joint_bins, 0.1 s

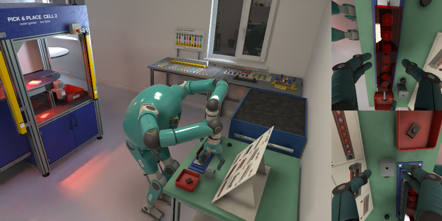R joints 104 81 -60 99 -81 99 43, 521 -301 87, 1 1 -100, -100 -2 -1, 69, tips 0 -44 145, 12 42 147, -12 42 146. L joints 138 27 -86 85 -68 84 86, 437 -111 97, 1 0 -100, 100 1 1, 67, tips 0 43 146, 12 -41 146, -12 -41 146. Torso joints 383. Base. Camera 773 -1203 874, -45 77 -46, 86 51 1

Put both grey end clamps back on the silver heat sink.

128 128 128 128 128 128 128 140 128 128 128 128 128 128 128 128 128 127 141 129 140 128 129 128 139 128 128 128 128 128 128 128 128 128 128 128 128 128
